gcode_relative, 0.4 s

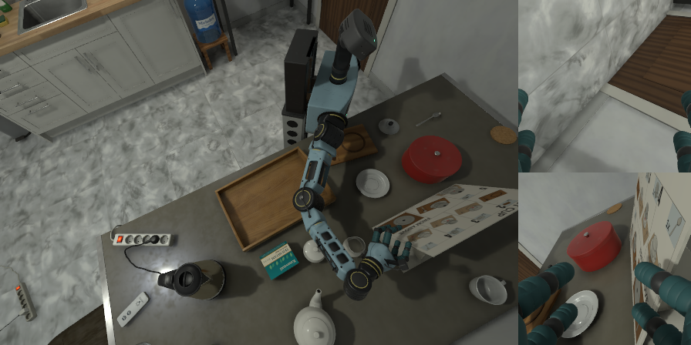R 355 -551 978, 50 83 -26, 68 -56 -48, 45, tips 19 -30 132, 19 30 131, -19 30 131, -19 -30 131. L 80 566 466, -8 77 -63, -24 60 77, 112, tips 19 66 131, 19 -66 131, -19 -66 131, -19 66 131. Base. Camera 70 -780 1781, -24 36 -90, 94 32 -13

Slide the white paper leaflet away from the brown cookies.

T1 G91 G1 X19.3 Y-24.2 Z-30.3 A8.0 B-5.3 C-9.4 S45.0
T2 G91 G1 X0.0 Y0.0 Z0.0 A0.1 B0.1 C0.0 S111.7
